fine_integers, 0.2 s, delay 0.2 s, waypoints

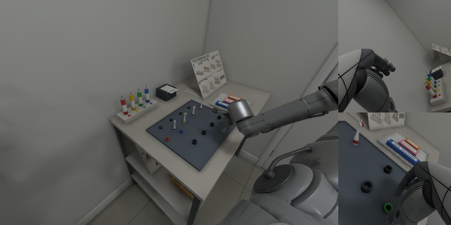R 428 -588 38, 10 2 -99, 47 -88 3, 17, tips 16 27 122, 17 75 124, 7 47 80, -11 44 71. L 561 225 370, 42 -51 -75, -44 61 -66, 104, tips 9 10 133, 25 -112 135, 6 -113 135, -11 -113 131. Base. Head -32 37. Camera 127 -47 551, 67 -42 -60, -53 -85 0
42838,-58753,3800,30384,7663,1649,1726,1583,2717,12224,1735,7459,12391,683,4667,8000,-1062,4352,7095,56095,22467,36951,-8533,25873,-9550,10370,875,1003,13305,2488,-11241,13486,646,-11264,13530,-1137,-11324,13130,0,0,0,-5602,6470

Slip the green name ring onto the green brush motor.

42895,-58744,1249,30350,7697,1570,1686,1587,2757,12224,1732,7481,12388,683,4671,8014,-1058,4326,7077,56093,22470,36951,-8535,25874,-9554,10370,877,992,13309,2490,-11246,13485,646,-11257,13531,-1139,-11328,13127,-5,-15,12,-5472,6453
